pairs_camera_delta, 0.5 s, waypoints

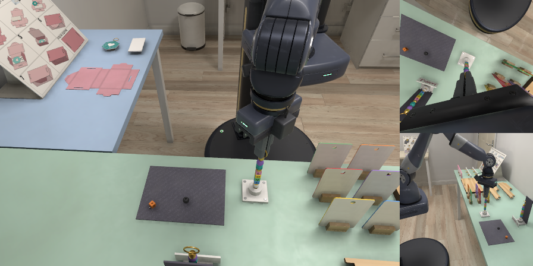R 123 34 530, 5 69 72, 81 -45 37, 2. Camera 566, -4 -69 -72

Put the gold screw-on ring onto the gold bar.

position x=+1 y=+3 z=+4 rotation rx=+0.1 ry=+3.9 rz=+3.9 grip=-2
